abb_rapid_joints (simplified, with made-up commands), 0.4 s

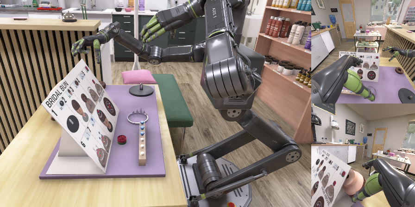R joints 76 21 -38 65 85 -58 6, 664 -48 998, 8 69 -72, 82 36 44, 95, tips 15 -8 124, 24 102 126, 7 101 125, -10 40 66, -21 39 59. L joints 119 52 -52 124 92 -103 106, 358 149 1139, 30 -53 -80, -92 -37 -10, 96, tips 15 12 123, 21 -106 124, 4 -106 125, -13 -107 122, -28 -104 102. Torso joints 234. Base. Camera 416 930 1285, -7 -88 -47, -100 6 3
T_ROB_R: MoveAbsJ [76.1,21.4,-37.8,64.6,84.8,-58.2,6.4], v10, fine, tool0;
T_ROB_R: g_MoveTo 95.0;
T_ROB_R: Set_thumb [14.9,-8.3,124.2];
T_ROB_R: Set_index [23.9,102.0,125.6];
T_ROB_R: Set_middle [6.5,101.4,125.2];
T_ROB_R: Set_ring [-9.6,39.9,65.8];
T_ROB_R: Set_little [-21.3,38.7,59.1];
T_ROB_L: MoveAbsJ [119.4,52.4,-51.9,123.6,91.7,-102.7,105.8], v10, fine, tool0;
T_ROB_L: g_MoveTo 96.0;
T_ROB_L: Set_thumb [15.0,12.0,123.1];
T_ROB_L: Set_index [21.1,-105.7,124.2];
T_ROB_L: Set_middle [4.0,-106.2,125.3];
T_ROB_L: Set_ring [-12.6,-106.9,121.5];
T_ROB_L: Set_little [-28.2,-104.4,102.2];
Set_torso [233.7];
Set_base [0.0,0.0,0.0];

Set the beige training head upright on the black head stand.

T_ROB_R: MoveAbsJ [76.1,14.9,-30.4,48.1,98.1,-62.8,-19.3], v200, fine, tool0;
T_ROB_R: Set_thumb [15.0,-7.7,124.1];
T_ROB_R: Set_index [23.8,102.0,125.8];
T_ROB_R: Set_middle [6.5,101.6,125.2];
T_ROB_R: Set_ring [-9.6,39.9,65.6];
T_ROB_R: Set_little [-21.1,38.7,59.1];
Set_base [0.0,0.2,0.0];
